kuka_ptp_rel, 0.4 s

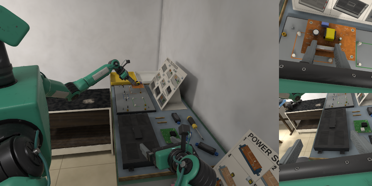R joints 22 50 -7 120 -65 73 -45, 484 -207 244, 8 93 -35, 100 -9 -1, 110. L joints 39 45 -2 66 -119 71 -32, 745 603 114, 68 -20 -71, -28 -96 1, 39. Torso joints 650. Base. Camera 202 -616 684, 40 80 -45, 90 -43 3

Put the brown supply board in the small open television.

R: PTP_REL {A1 -0.08, A2 0.00, A3 0.03, A4 0.02, A5 -0.01, A6 -0.01, A7 -0.05}
L: PTP_REL {A1 0.85, A2 -0.35, A3 0.28, A4 -7.91, A5 1.80, A6 -2.91, A7 -7.19}
L: GRIP(29.3)
